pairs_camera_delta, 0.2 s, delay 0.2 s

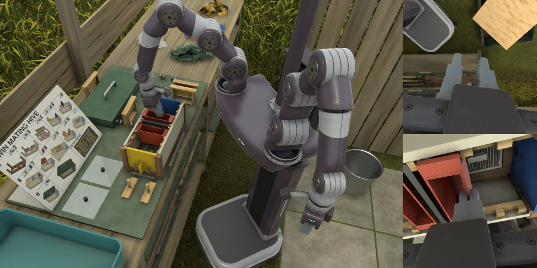R -181 -90 1427, 22 68 70, 27 -73 62, 2. L 309 270 968, -2 69 73, -44 65 -62, 24. Base. Camera 1151, 3 -68 -73

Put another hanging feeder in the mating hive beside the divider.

R: position x=+1 y=+5 z=+5 rotation rx=+0.2 ry=+0.7 rz=-0.7 grip=-2 | base forward=+0 left=+0 turn_left=+0.0
